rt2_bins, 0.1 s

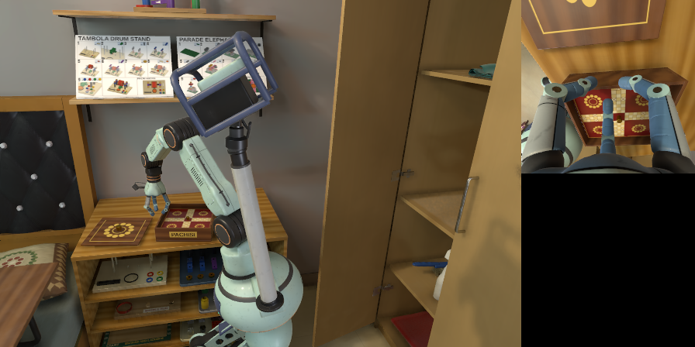R 270 -430 101, 0 1 -100, -69 -72 0, 37, tips 0 -27 147, 23 13 146, -23 13 147. Base. Camera 86 1085 858, -18 -91 -36, -98 19 1

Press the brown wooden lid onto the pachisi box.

0 147 128 126 128 129 142 188 128 128 128 128 128 128 128 128 128 128 128 128
